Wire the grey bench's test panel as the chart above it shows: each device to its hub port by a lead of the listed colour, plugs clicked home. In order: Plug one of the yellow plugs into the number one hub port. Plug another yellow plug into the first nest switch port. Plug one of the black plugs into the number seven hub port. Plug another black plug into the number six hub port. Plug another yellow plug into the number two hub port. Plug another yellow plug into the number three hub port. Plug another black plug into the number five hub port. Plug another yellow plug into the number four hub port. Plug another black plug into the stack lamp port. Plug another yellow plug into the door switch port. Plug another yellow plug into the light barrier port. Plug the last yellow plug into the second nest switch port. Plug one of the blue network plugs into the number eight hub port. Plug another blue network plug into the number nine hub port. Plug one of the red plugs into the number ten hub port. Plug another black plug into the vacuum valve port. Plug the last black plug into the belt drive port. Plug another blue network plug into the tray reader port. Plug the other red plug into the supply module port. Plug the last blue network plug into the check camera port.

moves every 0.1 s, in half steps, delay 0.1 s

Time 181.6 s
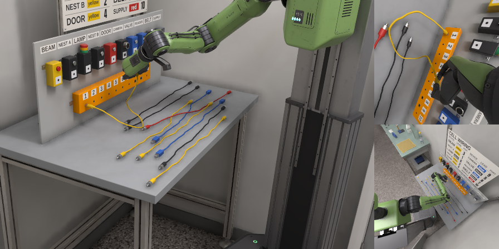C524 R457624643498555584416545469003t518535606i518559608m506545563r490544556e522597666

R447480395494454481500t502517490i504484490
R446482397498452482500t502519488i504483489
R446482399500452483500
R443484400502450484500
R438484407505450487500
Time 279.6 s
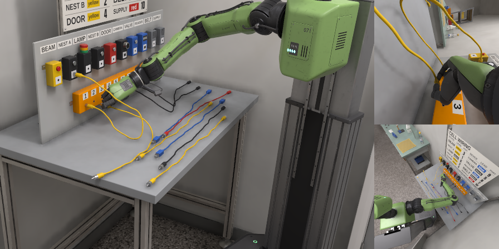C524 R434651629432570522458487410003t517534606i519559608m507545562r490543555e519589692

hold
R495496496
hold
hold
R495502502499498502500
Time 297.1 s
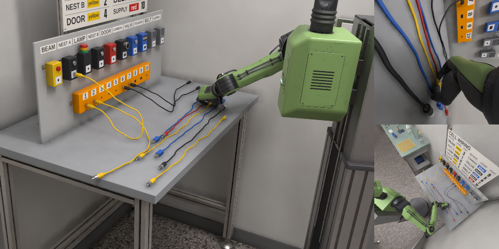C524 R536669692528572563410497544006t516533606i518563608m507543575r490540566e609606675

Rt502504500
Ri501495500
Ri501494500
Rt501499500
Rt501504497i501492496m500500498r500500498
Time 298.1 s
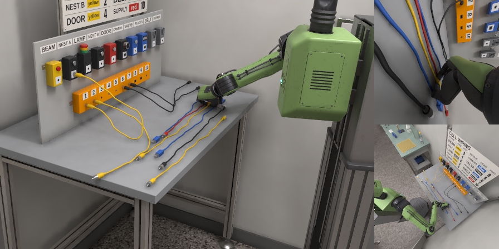C524 R535669692528572563410496544001t517536605i518560608m507543570r490540561e608605675

Rm500500497r500500497
Rt503517490m500500497r500501497
hold
R504498501m500500497r500501498
R504484501504500500500
R500464500509502503500
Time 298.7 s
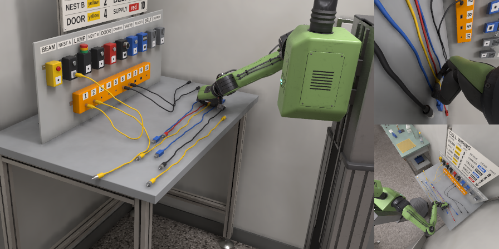C524 R536668692528572564410496544001t517535606i519560608m507543565r490541558e608603676

R491444497512504507500t502516491i503483490m500501498r500501499
R476428489514504509500t501512494i502487493r500501498
R457412484511502510500t501508496i501491495m500501498
R440406478507502511500t501509495i502490495m500501499r500501499
R429410474500500513500t501511494i502488494
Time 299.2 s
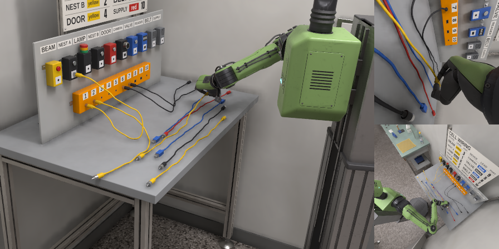C524 R529651690524567570412485545002t518535606i518559608m507545563r490542555e603603677

R426424470494498511500t502513492i503487492
R423438467489494507500t502515491i503485491
R422452463487490501500t502517490i503483489
R421464460485486494500t502518489i501482488
R423474459485482488500t502516490i502483489
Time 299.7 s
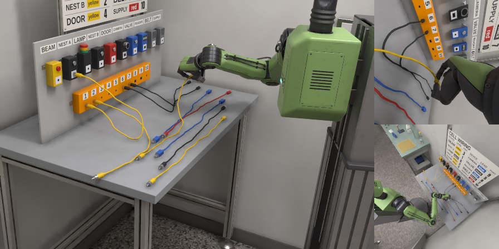C524 R509635681518575564411485543002t518535606i519559608m507545562r490543555e584629664

R425482455485478482500t502517489
R428488452487472476500t502517490
R430492448490466471500t502514492i502486491
R431494445492460469500t502516491i502484490
R434498442495456468500t502517489i502483488
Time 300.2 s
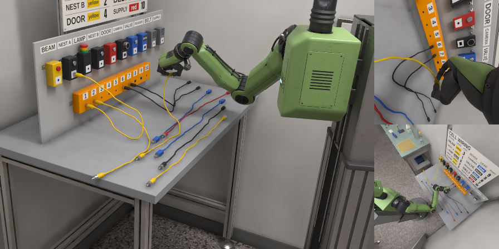C524 R490631669519578559403508521002t518536606i521559609m507545562r490543555e556636645

R441502440498452470500t503518489i500482487
R448506440502448471500
R454510440505448474500i503482488
R458512440506448477500
R465514440508446477500
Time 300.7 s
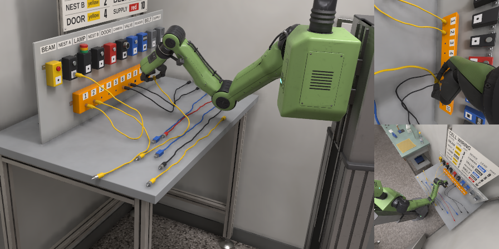C524 R476633655512574566408533479002t518535606i519559608m507545562r490543555e542636630

R468516441510446478500
R475518442510446480500
R479520441511446483500
R485522443512444485500
R488524446515444488500
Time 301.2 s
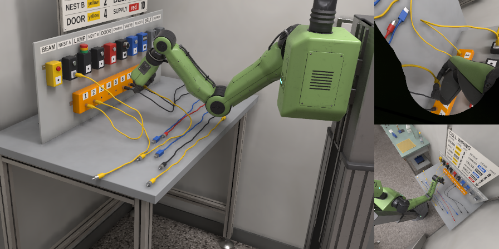C524 R468637641490567573435552444002t518535607i518559608m507545562r490543555e538639618

R488530451515444493500
R485534454518446498500
R471538468520450503500
R446538491521460506500t502517489i503484489
R426534515517474506500t502515491i503485491
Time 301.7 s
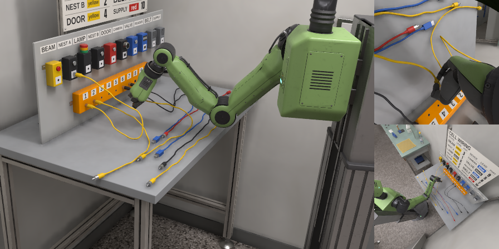C524 R461645630458556571467564431002t518535607i518559608m507545562r490543555e542644610

R414524532510488502500t502517489i503484489
R420512539506498500500t502519488i503482488
R434506533i504481488
R452504525502500501500
R467500515
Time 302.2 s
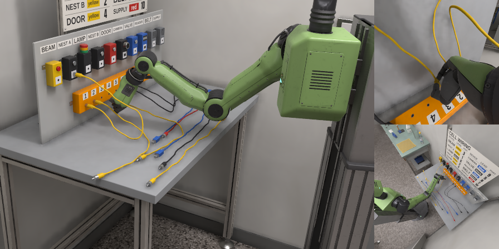C524 R442650638452550572472569433002t518535607i518559608m507545562r490543555e533635612

R480498508
Rt501516491i503484491
Rt501511494i502489494m500500499
Rt501509495i502490495
Rm499500500
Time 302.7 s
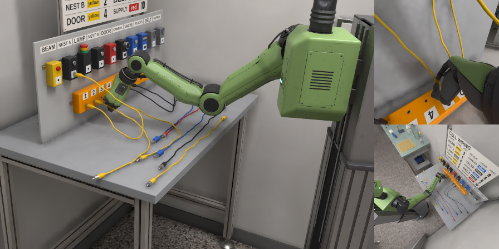C524 R438649640452549572472570434002t518535607i518559609m507545562r490543555e531633613

R500500500500500500500t501510495m500500501
hold
hold
R499498502
R497498501499500497500
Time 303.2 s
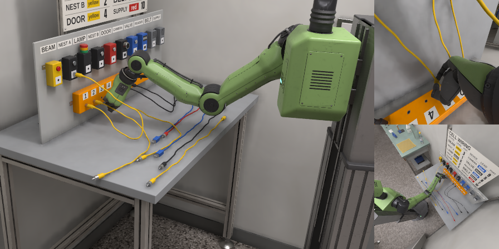C524 R438649640452549572472570434002t518535607i519559609m507545562r490543555e531633613

R496498500500500496500
R493500502
R492498504
R492500504
R492500504
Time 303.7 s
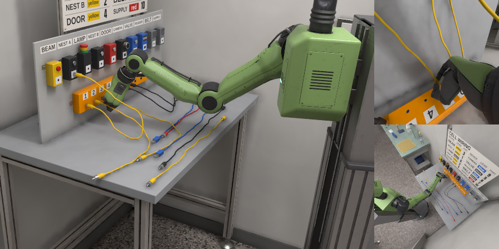C524 R437649640453551572474570434002t518535607i519559609m507545562r490543555e529631613

R492500504
R492498504
R492498504
Rt501511494i501489493
Rt501513493i502487492
